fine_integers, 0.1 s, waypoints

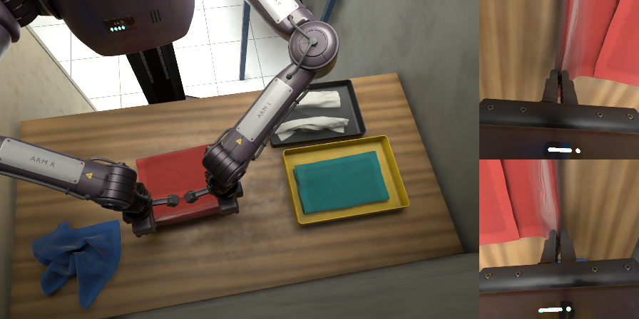R 507 -131 86, 14 -1 -99, 99 -7 14, 4. L 525 83 86, 14 -1 -99, -99 7 -14, 4. Base. Camera 701 29 1012, -30 14 -94, 32 95 3
50701,-13137,8581,22261,20650,1456,419,52477,8267,8598,-20737,22217,-1572,408,0,0,0

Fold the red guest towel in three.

49529,-13103,9356,22554,20938,903,0,51320,8404,9314,-21003,22490,-954,0,15,76,3
